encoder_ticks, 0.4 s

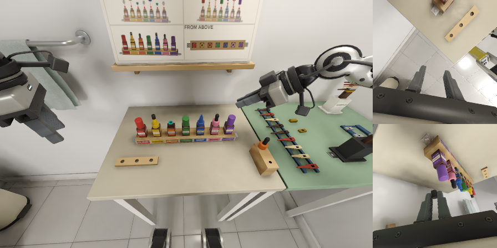R joints 108 69 -106 113 -64 46 -28, 464 -183 151, 33 63 -70, -88 47 0, 12. L joints 111 78 -89 125 107 -105 -8, 320 310 172, 0 0 -100, -84 -54 0, 39. Torso joints 368. Base. Head 0 45. Camera 121 0 394, 71 0 -71, 0 -100 0
3276,2834,841,3328,1315,2577,1733,12,3307,2934,1040,3474,3261,854,1960,39,368,0,0,2048,2046,2560

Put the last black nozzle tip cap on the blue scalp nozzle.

3373,2736,808,3469,1180,2625,2037,0,3308,2933,1040,3473,3261,854,1960,40,367,0,0,2048,2046,2560
